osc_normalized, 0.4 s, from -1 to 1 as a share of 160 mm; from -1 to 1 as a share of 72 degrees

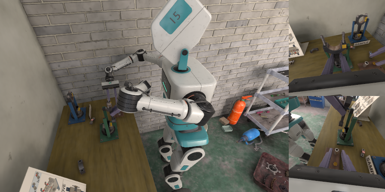R 482 -198 943, -9 74 -67, 99 11 0, 38. L 464 -7 1024, 79 8 -60, 9 -100 -2, 23. Base. Camera 329 669 1648, -8 -79 -61, -99 11 -2

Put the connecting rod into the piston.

[0.000, 0.000, 0.000, 0.000, 0.000, 0.000, 0.41, 0.240, -0.006, -0.097, -0.005, -0.059, 0.035, 1.00, 0.000, 0.000, 0.000]
